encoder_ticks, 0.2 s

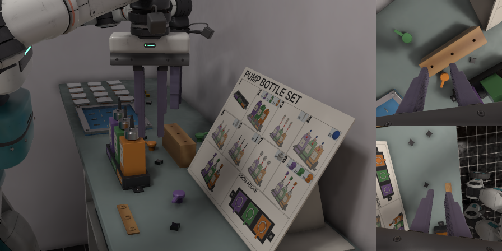R joints 129 65 -107 110 -69 102 -37, 390 -320 229, 0 0 -100, -99 14 0, 21. L joints 96 28 -86 85 -85 98 -139, 506 126 143, -1 0 -100, -28 -96 1, 40. Torso joints 327. Base. Camera 307 -1092 509, 18 93 -33, 98 -18 2
3514,2785,828,3301,1266,3204,1626,21,3138,2362,1073,3011,1081,3158,470,40,327,0,0,2048

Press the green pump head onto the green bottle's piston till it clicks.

3514,2784,828,3301,1267,3204,1626,21,3110,2361,1054,2933,1045,3125,465,40,327,0,0,2048
